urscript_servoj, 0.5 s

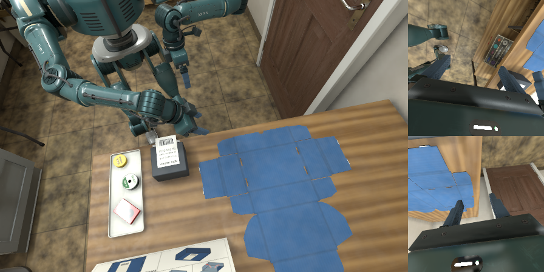R joints 83 0 -75 47 95 -68 -40, 602 102 955, 8 56 -82, -99 14 0, 60. L joints 79 42 -71 122 83 -103 -21, 387 139 965, 11 0 -99, 98 -15 11, 110. Torso joints 361. Base. Camera 921 -18 1544, -42 16 -90, 47 88 -6
servoj([1.4424, 0.0051, -1.3036, 0.8155, 1.6666, -1.1951, -0.7018]) # right
rq_move(117) # right
servoj([1.3865, 0.7290, -1.2375, 2.1372, 1.4552, -1.7988, -0.3587]) # left
rq_move(0) # left
set_torso([0.361])
set_base([0.000, 0.000, 0.0000])

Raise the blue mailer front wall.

servoj([1.4420, 0.0027, -1.3035, 0.8108, 1.6670, -1.1950, -0.7042]) # right
servoj([1.3847, 0.7306, -1.2366, 2.1361, 1.4554, -1.7979, -0.3605]) # left
set_base([0.014, 0.014, -0.0091])
